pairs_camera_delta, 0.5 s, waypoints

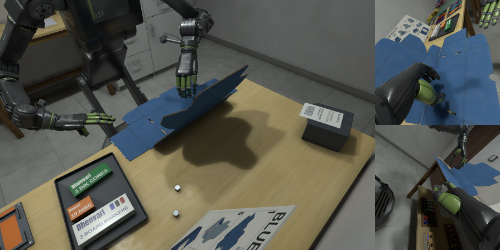R -372 36 848, 37 64 68, 88 -48 -3, 46, tips 51 87 76, 26 143 97, 4 153 102, -18 145 97, -18 39 54. L -10 -133 831, 9 78 62, 22 -62 75, 43, tips 15 -21 124, 21 -75 125, 4 -84 126, -13 -81 121, -28 -74 110. Base. Camera 1327, -5 -72 -70

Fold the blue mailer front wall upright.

R: position x=+62 y=-9 z=+97 rotation rx=+0.0 ry=+0.2 rz=+0.0 grip=-1 thumb thumb_x=+0 thumb_y=+0 thumb_z=+0 index index_x=+0 index_y=-1 index_z=+1 middle middle_x=+0 middle_y=-1 middle_z=+1 ring ring_x=+0 ring_y=+0 ring_z=+0 little little_x=+0 little_y=-1 little_z=+1 | L: position x=-6 y=+63 z=-34 rotation rx=+7.5 ry=+14.1 rz=+17.5 grip=-13 thumb thumb_x=+1 thumb_y=-9 thumb_z=-2 index index_x=+0 index_y=+9 index_z=-1 middle middle_x=+0 middle_y=+12 middle_z=-1 ring ring_x=+0 ring_y=+8 ring_z=+0 little little_x=+1 little_y=-1 little_z=+0 | base forward=+0 left=+0 turn_left=+0.0
